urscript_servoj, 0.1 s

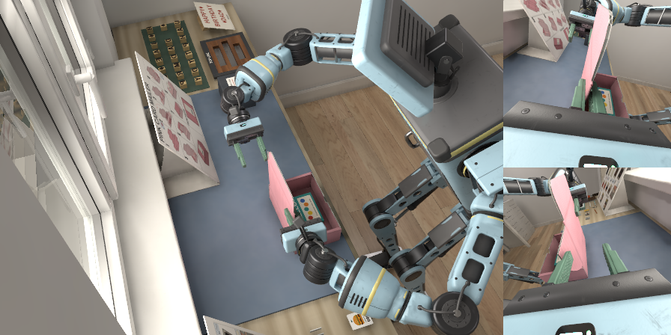R joints 99 49 -75 83 -31 59 -83, 567 -145 163, -3 96 -29, 100 2 -1, 56. L joints 94 46 -71 97 -44 45 -70, 530 64 163, 0 -96 -29, -100 0 1, 8. Torso joints 358. Base. Camera 811 767 1326, -15 -60 -79, -95 30 -4
servoj([1.7301, 0.8580, -1.3131, 1.4523, -0.5494, 1.0363, -1.4432]) # right
rq_move(125) # right
servoj([1.6427, 0.8017, -1.2428, 1.6950, -0.7660, 0.7932, -1.2183]) # left
rq_move(236) # left
set_torso([0.358])
set_base([0.000, 0.000, 0.0000])

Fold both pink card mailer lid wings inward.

servoj([1.7111, 0.9038, -1.3105, 1.5498, -0.5583, 0.9903, -1.4245]) # right
rq_move(124) # right
servoj([1.6430, 0.8058, -1.2456, 1.7011, -0.7723, 0.7749, -1.2077]) # left
rq_move(255) # left
set_base([0.000, 0.000, 0.0002])
